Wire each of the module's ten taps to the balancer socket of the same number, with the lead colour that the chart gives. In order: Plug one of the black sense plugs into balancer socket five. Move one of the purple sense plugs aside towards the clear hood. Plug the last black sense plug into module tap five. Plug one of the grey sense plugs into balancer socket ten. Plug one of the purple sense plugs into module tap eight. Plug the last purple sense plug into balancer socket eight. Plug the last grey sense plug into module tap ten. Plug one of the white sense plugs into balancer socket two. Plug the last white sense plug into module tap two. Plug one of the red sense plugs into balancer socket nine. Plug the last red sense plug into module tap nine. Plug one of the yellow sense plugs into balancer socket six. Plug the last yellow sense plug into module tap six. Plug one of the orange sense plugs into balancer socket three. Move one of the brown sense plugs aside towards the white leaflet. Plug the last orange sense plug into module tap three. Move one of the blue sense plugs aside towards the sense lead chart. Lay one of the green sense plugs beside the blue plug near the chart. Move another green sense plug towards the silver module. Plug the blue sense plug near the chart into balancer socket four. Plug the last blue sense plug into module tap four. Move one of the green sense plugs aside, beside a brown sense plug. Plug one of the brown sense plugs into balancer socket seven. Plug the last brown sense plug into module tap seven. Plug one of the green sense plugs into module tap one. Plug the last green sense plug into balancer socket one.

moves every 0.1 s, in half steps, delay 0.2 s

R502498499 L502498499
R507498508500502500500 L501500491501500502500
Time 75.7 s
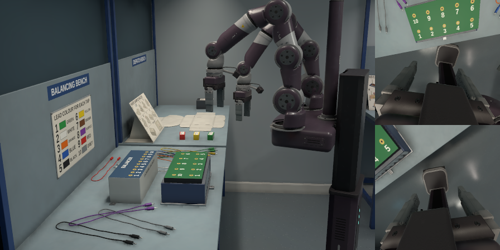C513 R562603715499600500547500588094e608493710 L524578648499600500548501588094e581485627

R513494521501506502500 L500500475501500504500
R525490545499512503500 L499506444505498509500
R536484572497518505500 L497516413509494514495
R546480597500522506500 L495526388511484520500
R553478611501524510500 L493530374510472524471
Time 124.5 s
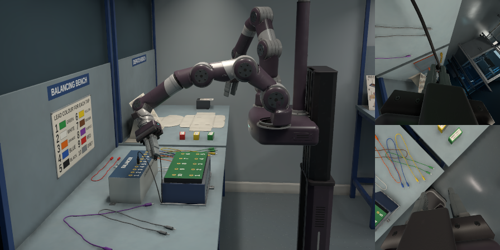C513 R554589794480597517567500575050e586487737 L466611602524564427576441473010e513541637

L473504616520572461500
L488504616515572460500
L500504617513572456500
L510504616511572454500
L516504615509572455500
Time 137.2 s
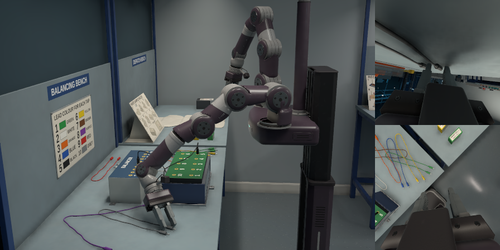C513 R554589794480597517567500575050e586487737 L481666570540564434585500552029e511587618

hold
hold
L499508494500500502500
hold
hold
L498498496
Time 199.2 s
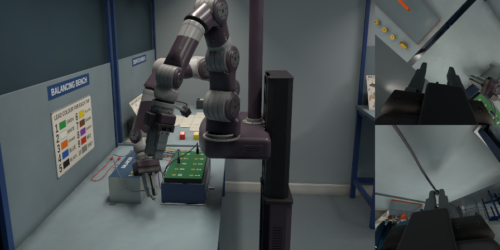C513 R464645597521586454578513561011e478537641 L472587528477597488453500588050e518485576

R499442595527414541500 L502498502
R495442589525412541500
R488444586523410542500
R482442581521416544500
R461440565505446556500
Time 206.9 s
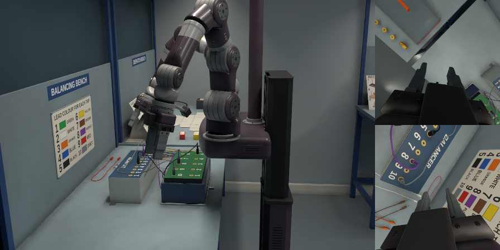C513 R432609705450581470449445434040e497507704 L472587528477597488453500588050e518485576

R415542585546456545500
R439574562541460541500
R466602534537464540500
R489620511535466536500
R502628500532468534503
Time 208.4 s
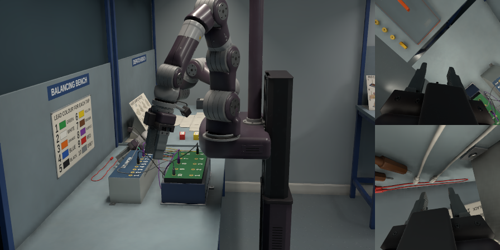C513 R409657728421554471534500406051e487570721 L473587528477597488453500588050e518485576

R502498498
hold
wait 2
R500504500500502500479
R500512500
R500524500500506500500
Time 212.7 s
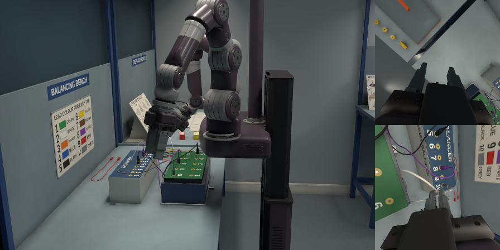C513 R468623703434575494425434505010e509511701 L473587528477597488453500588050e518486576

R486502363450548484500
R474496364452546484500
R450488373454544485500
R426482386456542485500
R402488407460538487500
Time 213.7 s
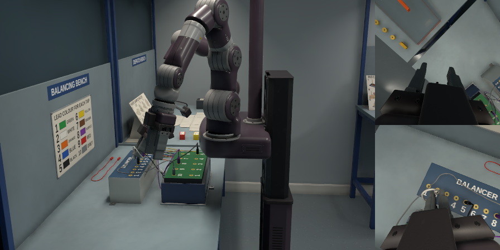C513 R443623643447582479456495590010e495512664 L473587528477597488453500588050e519486577

R502514502
R502508502498500500500
hold
hold
hold
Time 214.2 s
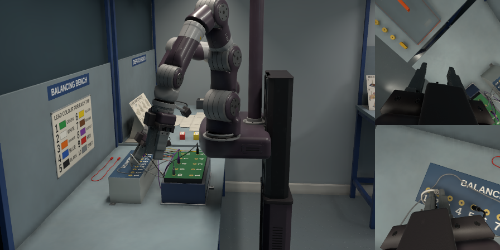C513 R440631641448582477461500592010e490518662 L473587528477597488453500588050e519486577

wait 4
R502500504
hold
hold
hold
R504500503500500502500
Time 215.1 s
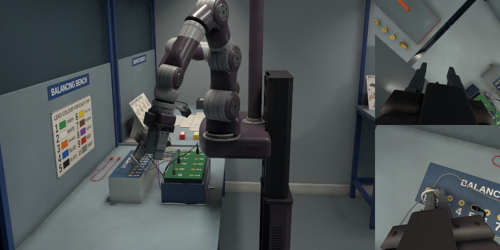C513 R440632641448582477461501592010e490518662 L473587528477597488453500588050e518486577

R506504503501500506500
R506506503501500506500
R506508503501500506500
R502506502
R498506500
R498504500
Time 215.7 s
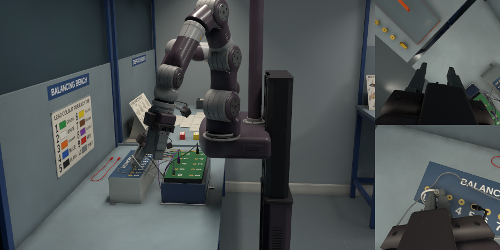C513 R441633641445580478461499592010e490520662 L473587528477597488453500588050e519486577

R498504500
R500506502
R502508502
R502514502
R502520502
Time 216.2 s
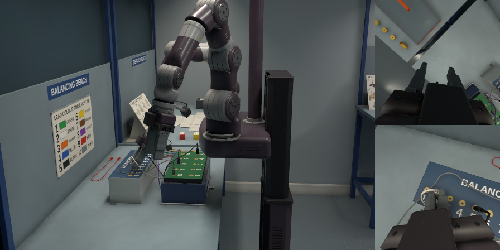C513 R440634641444580477461498592010e489521661 L473587528477597488453500588050e518486577

R502526502500500496500
R502532502
R502538504
R502542504
hold
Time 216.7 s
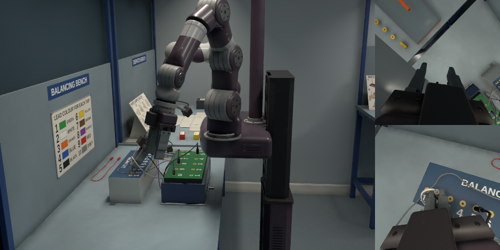C513 R440634641441577476461498592010e488523661 L473587528477597488453500588050e518486576

R507540505
R509538505
hold
R509534505503500490500
R506512503501500494500
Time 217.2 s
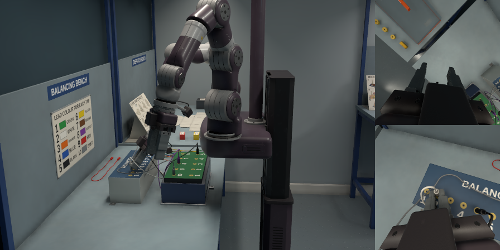C513 R439635641440576476461498592010e488524661 L473587528477597488453500588050e518486576

R502490502500500498500
R496474498500500502500
R496472498
hold
R502494502
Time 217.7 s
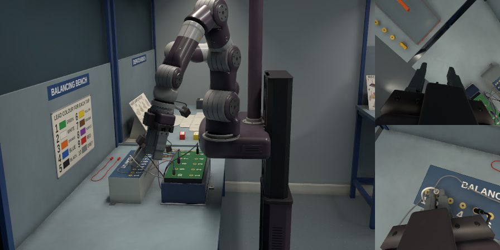C513 R439633641440576476461498592010e489522661 L472587528477597488453500588050e519486577

hold
hold
hold
hold
R506502503500500496500
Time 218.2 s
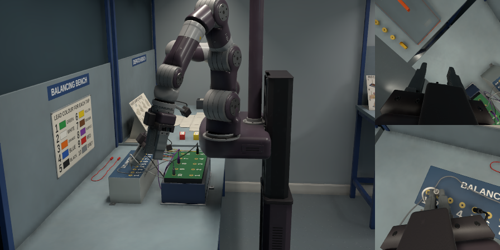C513 R439632641440576476461498592010e490521661 L472587528477597488453500588050e519486577

R511506507499500494500
R511510507499500492500
R507512505501500492500
R502508502501500494500
R500506502
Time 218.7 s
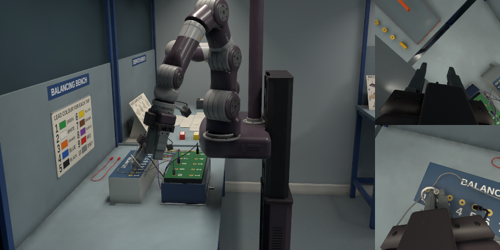C513 R441633641443579476461500592010e489521662 L473587528477597488453500588050e519486577

R498504500
R498504500
R500506500
R500508502
R502510504
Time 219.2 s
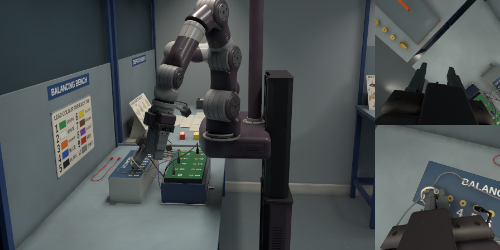C513 R440635641445580477461500592010e488522661 L473587528477597488453500588050e519486577

R504512503
hold
hold
hold
hold
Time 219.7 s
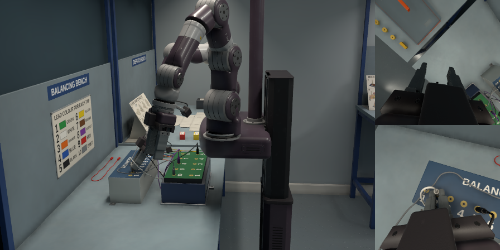C513 R440636641444579476461500592010e487523661 L473587528477597488453500588050e518486577

R502500502500500500500
R502496502500500500510
R500496502500500500507
R500494502
R504490503503500494500
R506486503506500485500
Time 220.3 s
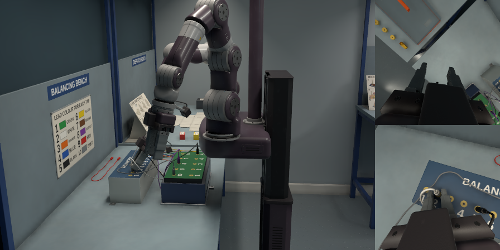C513 R440636641444579476461500592017e488523661 L472587528477597488453500588050e519486577

R504488503
hold
hold
hold
R502500502500500500483
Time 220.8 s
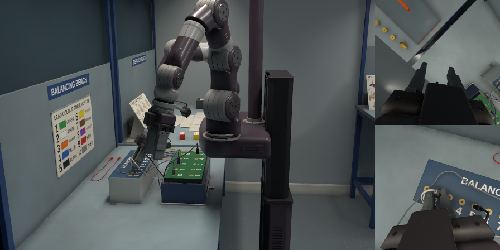C513 R440634641449583478461500592017e489520662 L473587528477597488453500588050e519486577

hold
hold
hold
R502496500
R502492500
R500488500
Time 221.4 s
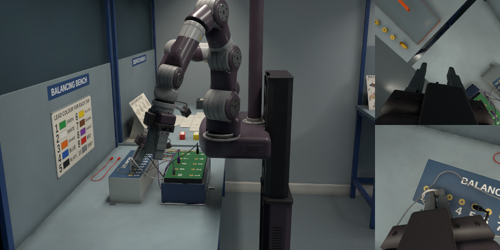C513 R440634641449583479461500592010e489520662 L472587528477597488453500588050e519486577

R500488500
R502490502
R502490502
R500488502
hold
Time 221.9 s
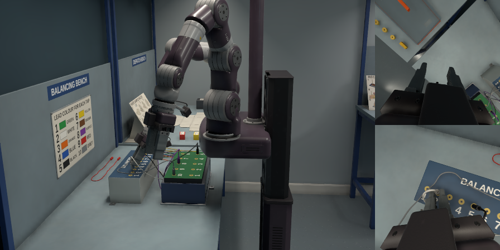C513 R440632641449583479461500592011e489519662 L473587528477597488453500588050e519486577

hold
hold
hold
R506502501500500504500
R508504503501500510500
R504504502
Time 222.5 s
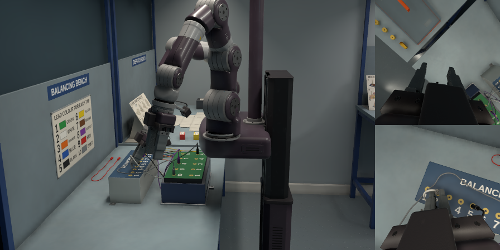C513 R440631641449583479461500592010e490517662 L473587528477597488453500588050e519486577

R500506502500500504500
R496504500
R496504500
R498506502
R500510502
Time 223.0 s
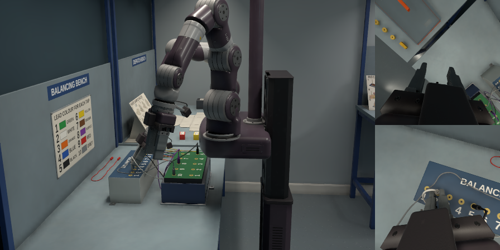C513 R440633641445581479461497592010e490520661 L473587528477597488453500588050e519486577

R502516502
R500518502
R500518504
R502520504
R502524504
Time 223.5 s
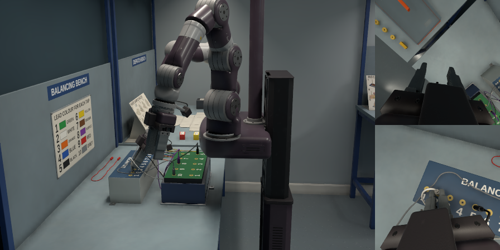C513 R440635641445580479461497592010e489521661 L473587528477597488453500588050e518486577

R502530504
hold
hold
hold
R502514504502500496500
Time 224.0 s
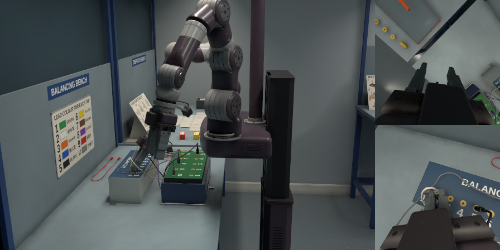C513 R440635641442578478461497592010e488523660 L473587528477597488453500588050e518486576

R502502502500500498510
R502500500500500498507
R502498500
hold
hold
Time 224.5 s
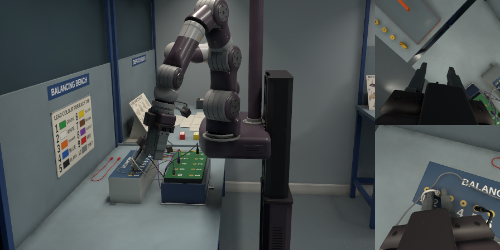C513 R440635641442578478461498592020e489523660 L472588528477597488453500588050e519486577

R503500506501500490500
R501502508502500482500
R501500506502500486500
R502500504501500494500
hold
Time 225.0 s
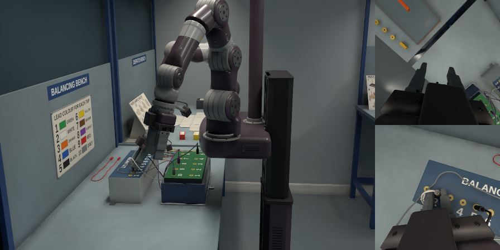C513 R440635641447582478461499592017e488521661 L473587528477597488453500588050e519486577

R502498502
R502498500500500500483
hold
hold
hold
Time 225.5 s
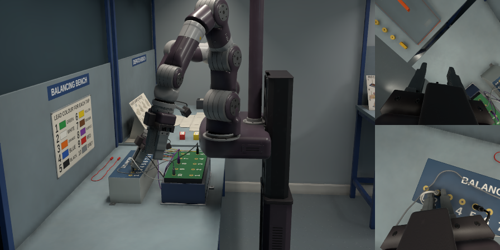C513 R440635641450584479461500592015e488521661 L473587528477597488453500588050e519486577

hold
R500506502
R502512502
R502516502
R500520502
R500522502
R500520504
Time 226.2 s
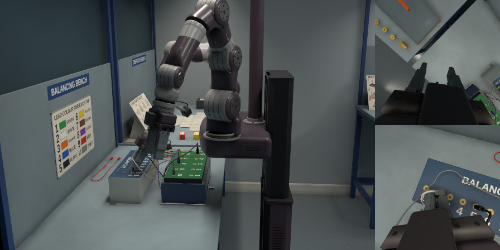C513 R441636641448583479461500592010e488522661 L473587528477597488453500588050e518486577

R500518504
hold
hold
hold
R502508502
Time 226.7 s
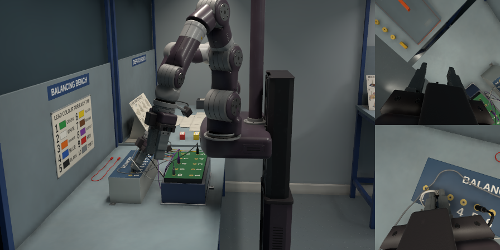C513 R440637641448582478461500592010e487523661 L473587528477597488453500588050e518486577

R504500502
R504496502
R504494502
hold
hold
R504492502
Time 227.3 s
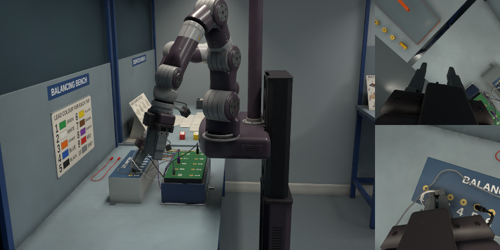C513 R440637641450584479461500592010e488522661 L472588528477597488453500588050e519486577

hold
hold
hold
R504490502
hold
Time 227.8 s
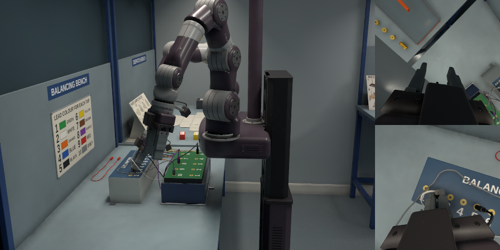C513 R440637641450584479461500592010e488522661 L472587528477597488453500588050e519486577

hold
hold
R504488502
R504482502
R504478502
R504480502
